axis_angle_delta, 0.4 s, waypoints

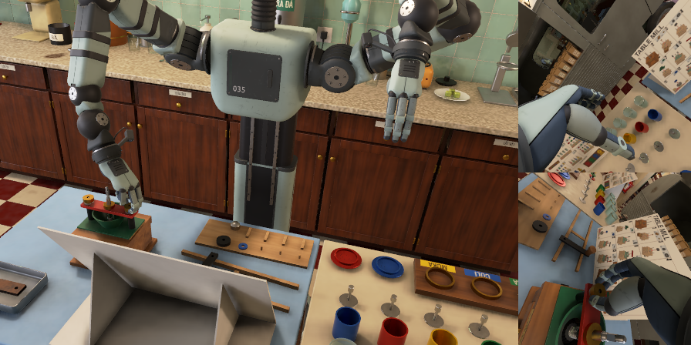R 464 -196 159, -1 0 -100, 50 86 0, 17, tips 12 24 104, 20 53 105, 5 54 105, -8 35 48. L 438 343 445, 0 0 -100, -100 0 0, 81, tips 13 10 103, 18 -89 104, 3 -89 105, -11 -90 102. Base. Camera 1241 282 776, -84 -19 -51, -25 97 6

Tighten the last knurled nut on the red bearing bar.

right position: 0.0 0.0 -0.1; rotation: -0.02 0.00 -1.00 48.4; gripper: 0.3; thumb: 0.2 1.9 -0.6; index: -0.1 -0.7 -0.1; middle: 0.0 -0.9 -0.3; ring: 0.0 0.0 -0.1
left position: 0.1 0.1 0.0; rotation: 1.00 -0.06 0.05 0.1
base: 0.0 0.0 0.0
